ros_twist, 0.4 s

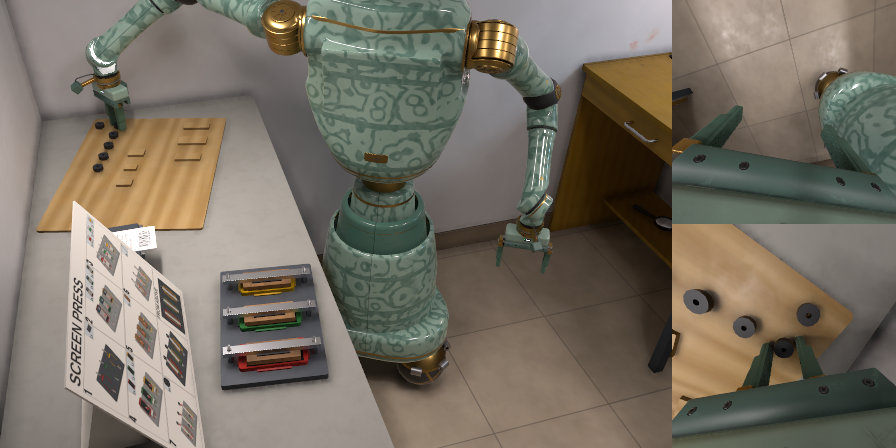R 87 -752 822, 0 0 -100, -50 -87 0, 33. L 83 406 528, 1 0 -100, 0 -100 0, 110. Base. Camera 1544 232 1744, -77 -19 -61, -23 97 0

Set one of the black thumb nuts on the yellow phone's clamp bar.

right_twist: {linear: {x: 0.000, y: 0.000, z: -0.002}, angular: {x: 0.00, y: 0.00, z: 0.00}}
right_gripper: {position: 0.019}
left_twist: {linear: {x: 0.000, y: 0.000, z: 0.000}, angular: {x: 0.00, y: 0.00, z: 0.00}}
left_gripper: {position: 0.110}
cmd_vel: {linear: {x: 0.000, y: 0.000}, angular: {z: 0.000}}
